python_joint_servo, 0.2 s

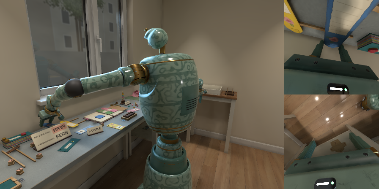R joints 53 26 99 88 88 126 22, 165 -676 792, 0 0 -100, 0 100 0, 110. L joints 69 77 -83 74 81 -39 39, 545 620 833, 55 19 -81, -33 94 0, 49. Torso joints 285. Base. Camera -591 801 1268, 71 -66 -24, -68 -74 0
right.servo_j([0.919, 0.454, 1.727, 1.541, 1.535, 2.199, 0.384])
right.gripper.move(0.110)
left.servo_j([1.206, 1.337, -1.444, 1.299, 1.418, -0.677, 0.678])
left.gripper.move(0.049)
torso.move(0.285)
base.move(0.000, 0.000, 0.000)

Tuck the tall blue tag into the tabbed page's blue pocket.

right.servo_j([0.919, 0.454, 1.727, 1.541, 1.534, 2.200, 0.383])
left.servo_j([1.219, 1.298, -1.429, 1.417, 1.253, -0.776, 0.929])
left.gripper.move(0.046)
